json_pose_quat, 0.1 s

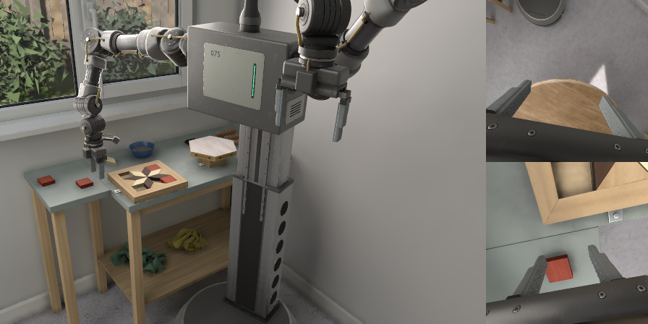R 183 -604 58, 0 0 -100, 27 96 0, 67. L 465 404 603, 0 0 -100, 0 100 0, 110. Base. Camera 1190 710 892, -77 -47 -43, -55 83 6
{"right": {"position": [0.183, -0.604, 0.058], "rotation": [0.001, 0.136, 0.991, 0.001], "gripper": 0.067}, "left": {"position": [0.465, 0.404, 0.603], "rotation": [0.000, 0.000, 1.000, 0.000], "gripper": 0.110}, "base": [0.000, 0.000, 0.000]}

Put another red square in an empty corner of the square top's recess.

{"right": {"position": [0.211, -0.635, 0.042], "rotation": [0.000, 0.132, 0.991, -0.003]}, "left": {"position": [0.466, 0.404, 0.603]}}
